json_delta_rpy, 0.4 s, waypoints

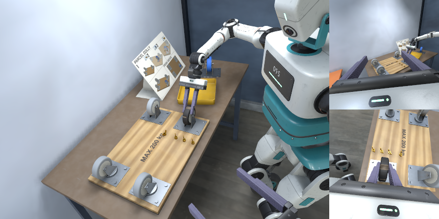R 445 -225 124, 32 46 -83, 82 -57 0, 30. L 461 406 427, 46 -89 -7, -89 -46 3, 128. Base. Camera 536 686 919, 2 -77 -64, -98 10 -15

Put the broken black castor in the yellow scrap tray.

{"right": {"position": {"x": -1.0, "y": -0.1, "z": 21.0}, "rotation": {"roll": 0.0, "pitch": 0.0, "yaw": 0.1}, "grip": 0.15}, "left": {"position": {"x": -0.1, "y": 0.1, "z": 0.0}}}
